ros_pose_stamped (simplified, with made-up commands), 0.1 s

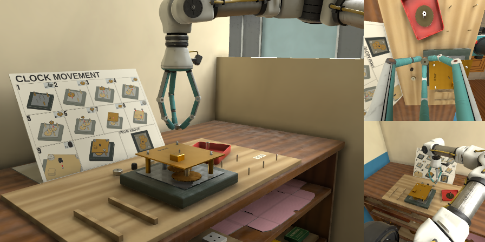R 641 -87 131, 0 0 -100, -84 54 0, 19, tips 0 -15 199, 14 9 199, -14 8 199. Base. Camera 31 577 320, 65 -73 -20, -75 -67 0
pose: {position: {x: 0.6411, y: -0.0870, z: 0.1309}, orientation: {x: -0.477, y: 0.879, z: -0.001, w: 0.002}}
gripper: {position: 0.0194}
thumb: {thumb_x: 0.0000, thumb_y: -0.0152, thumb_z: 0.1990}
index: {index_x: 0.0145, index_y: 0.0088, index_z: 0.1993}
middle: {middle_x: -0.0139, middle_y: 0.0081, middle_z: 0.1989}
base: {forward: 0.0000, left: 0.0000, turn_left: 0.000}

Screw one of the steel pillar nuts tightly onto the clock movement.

pose: {position: {x: 0.5869, y: -0.0700, z: 0.1323}, orientation: {x: -0.683, y: 0.731, z: -0.001, w: -0.002}}
gripper: {position: 0.0045}
thumb: {thumb_x: 0.0000, thumb_y: -0.0092, thumb_z: 0.1971}
index: {index_x: 0.0060, index_y: 0.0029, index_z: 0.1961}
middle: {middle_x: -0.0057, middle_y: 0.0036, middle_z: 0.1960}
base: {forward: 0.0001, left: -0.0001, turn_left: 0.000}
